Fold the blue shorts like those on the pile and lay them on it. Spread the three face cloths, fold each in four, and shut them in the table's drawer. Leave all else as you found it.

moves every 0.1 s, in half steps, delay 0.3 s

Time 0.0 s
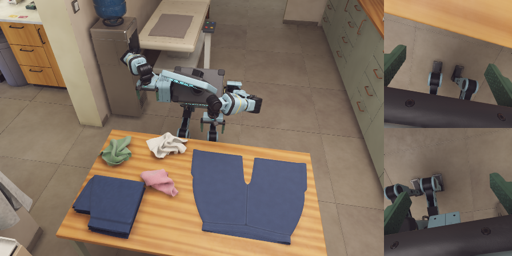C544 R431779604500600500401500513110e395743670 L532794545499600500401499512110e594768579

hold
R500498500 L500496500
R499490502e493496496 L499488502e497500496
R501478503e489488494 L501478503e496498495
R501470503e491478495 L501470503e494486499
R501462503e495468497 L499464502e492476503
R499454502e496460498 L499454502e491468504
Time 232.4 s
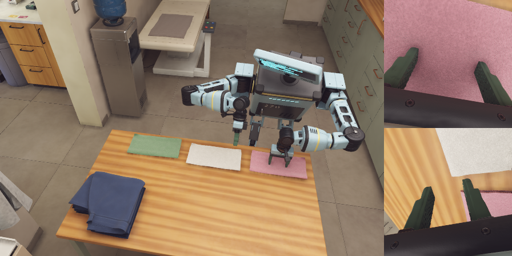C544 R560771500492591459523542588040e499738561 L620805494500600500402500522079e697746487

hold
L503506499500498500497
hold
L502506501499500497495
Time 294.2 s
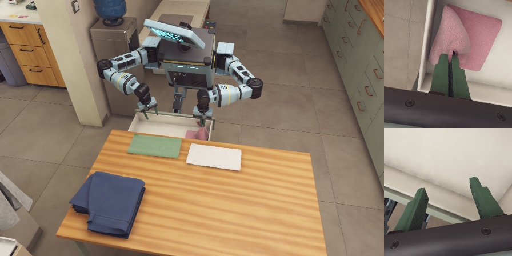C544 R437804591519598505410519462058e364740632 L518799564500600500401500517003e592742584

L491502500499498497500
L483504502
L470506505498498495500
L465510507497498492500
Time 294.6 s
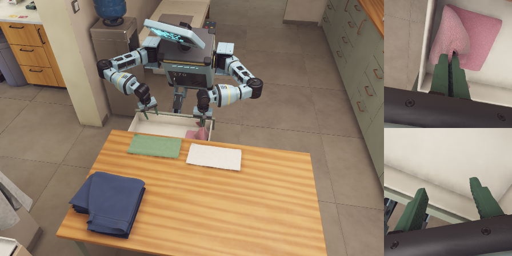C544 R437804591519598505410519462058e364740632 L518799564500600500401500517003e592742584

L463514506497496492500
L466518505499496493500
L466520505499496493500
L468520506497496494500
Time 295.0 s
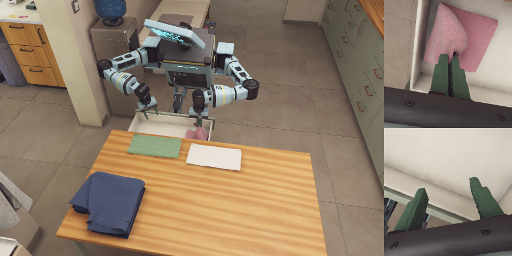C544 R437804591519598505410519462058e364740632 L512800565505600499401505515003e585742581

L470522505497496494500e455502490
L471526503498496495500
L471530503498496495500
L475532505499496493500
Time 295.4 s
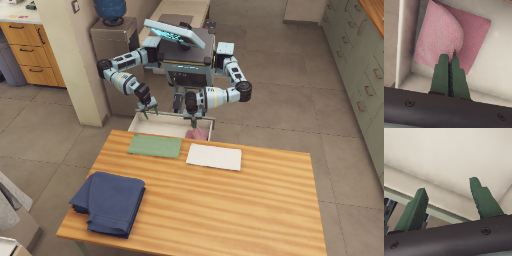C544 R437804591519598505410519462058e364740632 L505804566510599498401510512003e575744578

L482528504498496495500
L487520503497498496500
L493510501499498497500
hold
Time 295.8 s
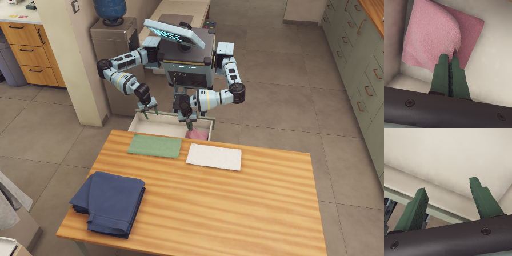C544 R437804591519598505410519462058e364740632 L499810567515599498402515509003e566746577

hold
hold
hold
hold
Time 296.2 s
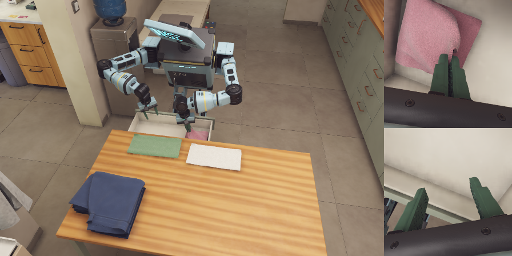C544 R437804591519598505410519462058e364740632 L497814568517598497402517507002e563747577

L501500498
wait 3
L507492499502504501500
L515484501503510504500
L521476502503516506500
L528472503503522508500
L529472501504524509500
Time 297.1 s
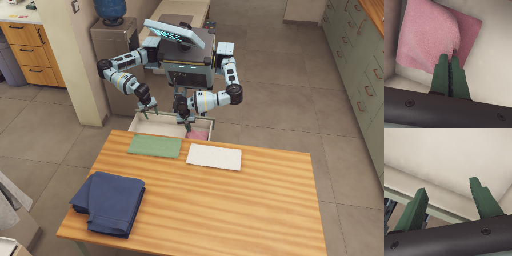C544 R437804591519598505410519462058e364740632 L498813567517599497402517509002e564747577

L528476503505522507500
L526480502505522507500
L523482503504524509500
L523486503503526508500
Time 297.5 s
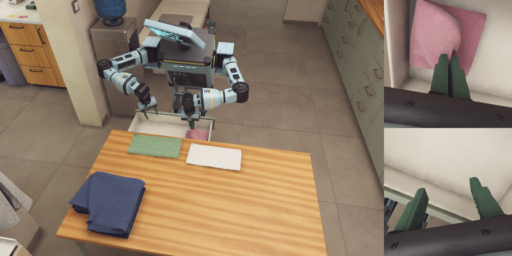C544 R437804591519598505410519462058e364740632 L503807568510599498403511524002e573744578

L521488502501528507500
L519488503501528507500
L519488503503528508500
L519490503503528508500
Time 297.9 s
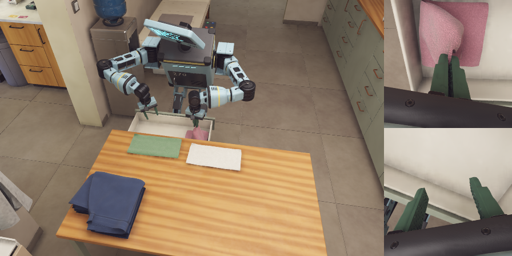C544 R437804591519598505410519462058e364740632 L509803568504600499409504541002e582743580

L518494505501528507500
L516494504501528507500
L514494503501526507500
L512498504502522505500
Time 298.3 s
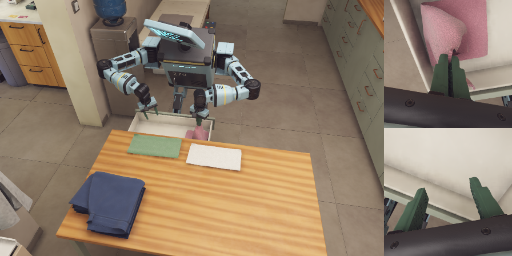C544 R437804591519598505410519462058e364740632 L513801569498600500420498559002e590743583

L507500504501516503500e511496506
L504500502501508503500e507494504
hold
hold
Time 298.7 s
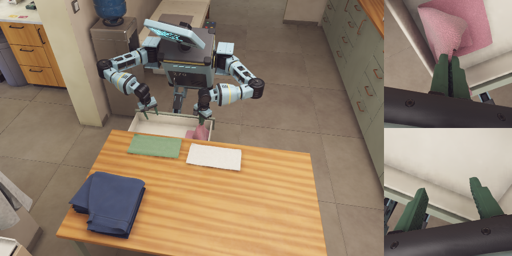C544 R437804591519598505410519462058e364740632 L516800570493600501431495572002e595743586

hold
hold
L496492503
L492484507499500497500
L486476511
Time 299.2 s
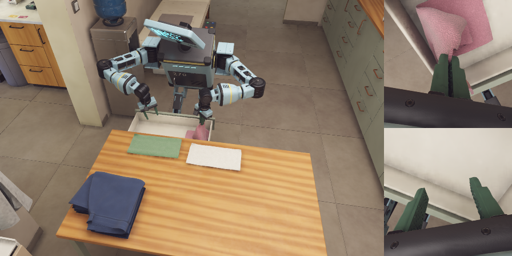C544 R437804591519598505410519462058e364740632 L516800570491600502435493576002e596742586

L479472514500502496500
L477476515500502496500
L474482516500500496500
L473486518500498496500
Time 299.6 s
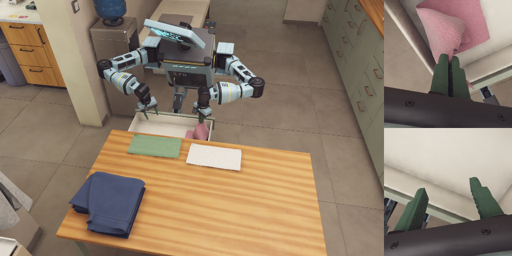C544 R437804591519598505410519462058e364740632 L515797571492600501435494576002e594741585

L473490518500498496500
L470492518498498495500
L468494517498496495500
L472498515
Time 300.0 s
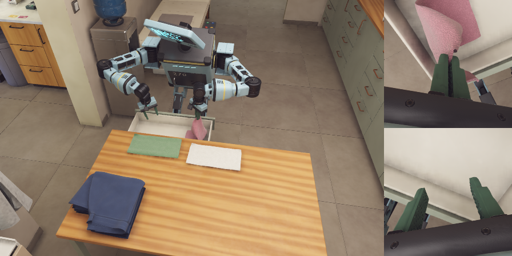C544 R437804591519598505410519462058e364740632 L510793574496600501435497576002e588738582

L479500510499498497500
L490500506
hold
hold
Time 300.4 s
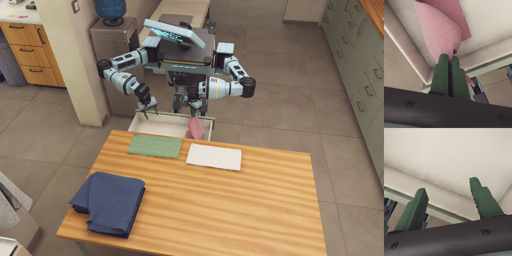C544 R437804591519598505410519462058e364740632 L503791579500600500433500574002e580737580

hold
hold
hold
hold
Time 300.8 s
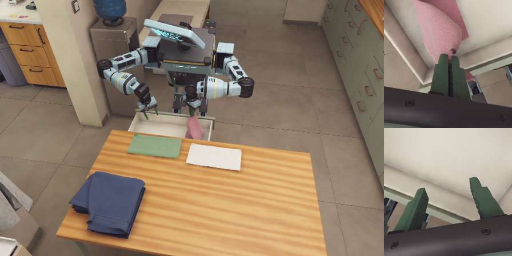C544 R437804591519598505410519462058e364740632 L501791579500600500432500574002e578737579

hold
hold
hold
L494500499
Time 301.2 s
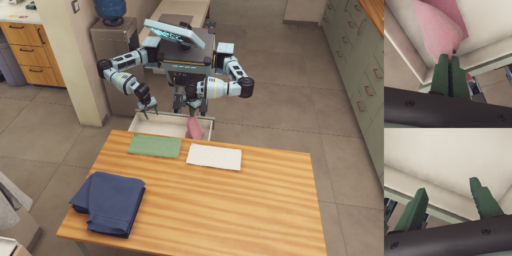C544 R437804591519598505410519462058e364740632 L501791579500600500432500574002e578737579

L488502498500498500500
L479504498499494497500
L472506497499494497500
L471506499499494497500e465494493
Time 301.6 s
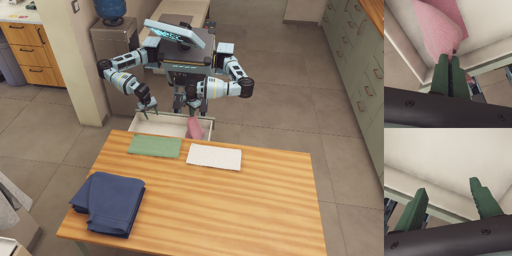C544 R437804591519598505410519462058e364740632 L501791579500600500432500574002e577737579

L471506499498494499500
L471504499498494499500
L472504497499492497500
L476504499499494497500
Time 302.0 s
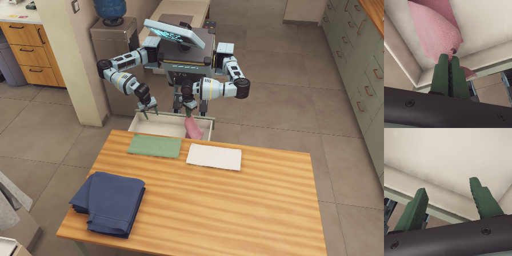C544 R437804591519598505410519462058e364740632 L496792579502600500430501571002e571737578

L483504498
L494502499500498500500
hold
L500500500
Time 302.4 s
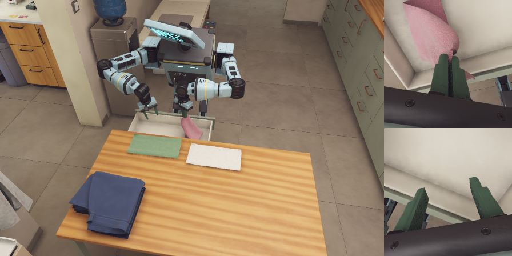C544 R437804591519598505410519462058e364740632 L490793579504600499426503567002e564737577

hold
hold
hold
hold
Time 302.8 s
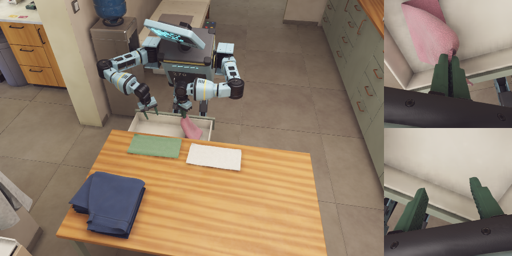C544 R437804591519598505410519462058e364740632 L489794578503600500425503566002e564737577

hold
hold
hold
hold
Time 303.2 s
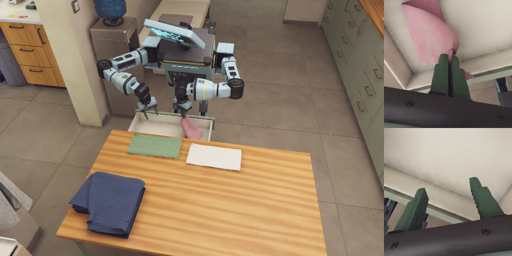C544 R437804591519598505410519462058e364740632 L489794578503600500425503566002e563737577

hold
hold
hold
hold
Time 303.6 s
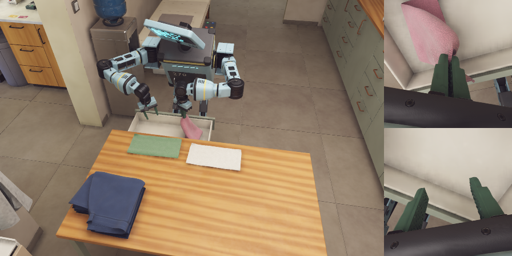C544 R437804591519598505410519462058e364740632 L489794578503600500425503566002e563737577

L505506496498496499500
L508516488498490499500
L514526482499486497500
L518530478499482497500
L516534477498480499500
L513534480496480498500
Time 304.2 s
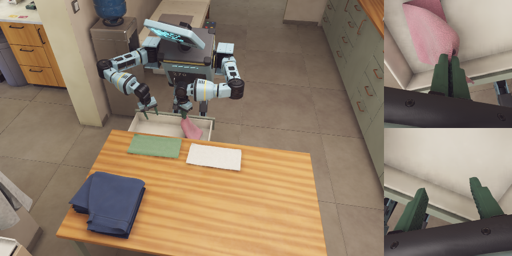C544 R437804591519598505410519462058e364740632 L490795577504600499423503564002e564738577

L509534482497480496500
L506534485497480496500
L503536486497480496500
L500538487497478496500
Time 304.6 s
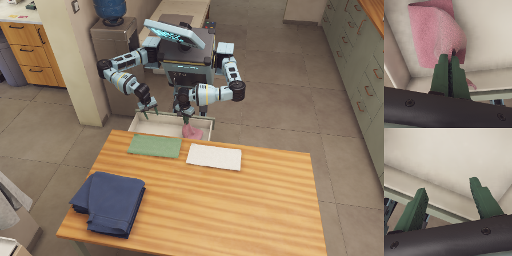C544 R437804591519598505410519462058e364740632 L493803573506600499415505552002e566741577

L499538488496476495500
L498538490496476495500
L498536490496476495500
L497534492496476495500
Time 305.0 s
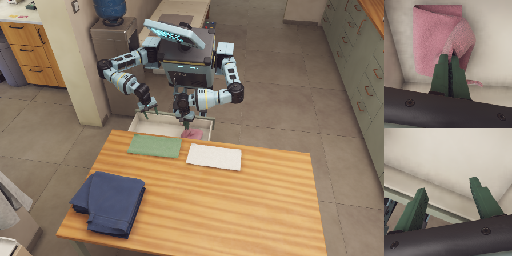C544 R437804591519598505410519462058e364740632 L494811569509600498408509538002e565745577

L496528495496474495500
L492522498496474498500
L488520501496476498500
L484518501495476497500
